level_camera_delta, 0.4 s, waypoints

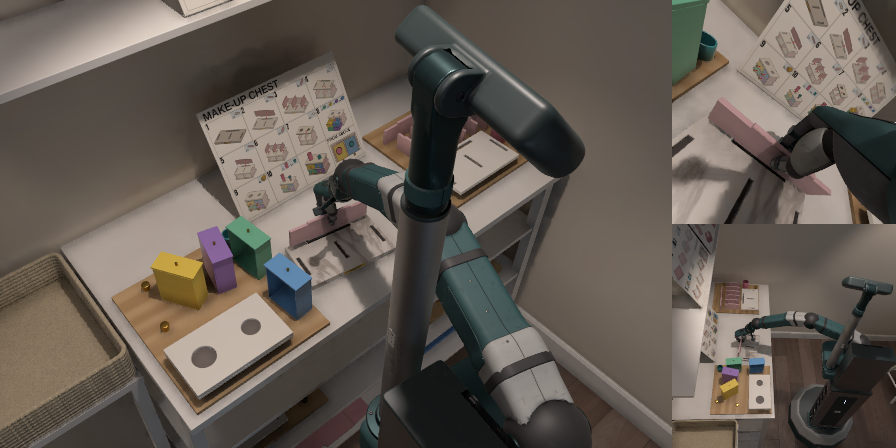R -13 1130 1089, 8 100 -3, -47 7 88, 3, tips 14 37 124, 21 54 126, 5 56 125. Base. Camera 1980, 0 73 69, 100 0 0

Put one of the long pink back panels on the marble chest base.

R500511500500501500497t503517494i499486494m500494497 B500500500
